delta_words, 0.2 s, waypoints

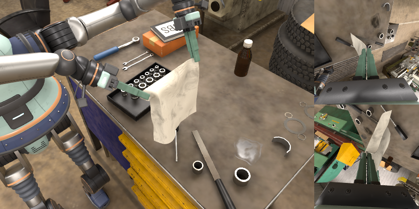R -57 526 523, 84 55 0, -32 49 81, 2. L 102 523 683, 23 84 -49, 63 -51 -58, 2. Camera 1651, -3 73 68, 100 4 0

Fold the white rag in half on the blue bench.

R left 14 down 6 away 3 tipnear 6 ccw 1 tipleft 1 close 2 L left 23 down 4 away 10 tipaway 6 ccw 3 tipleft 1 open 1
